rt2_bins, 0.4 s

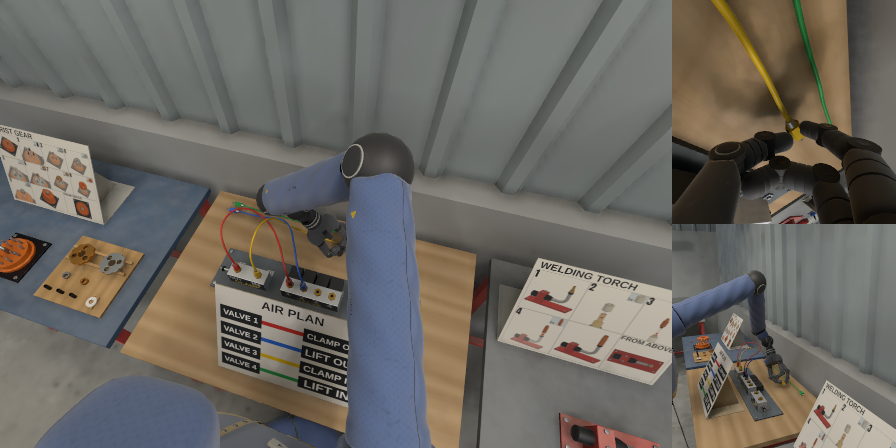R 739 37 40, 12 -53 -84, 81 -44 39, 0, tips 0 0 169, 15 29 178, -15 -24 119. Base. Camera 195 -134 1063, 52 19 -84, 33 -94 -1

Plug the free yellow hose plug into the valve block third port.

0 100 131 166 189 127 127 254 128 128 128 128 128 128 128 128 128 128 128 128
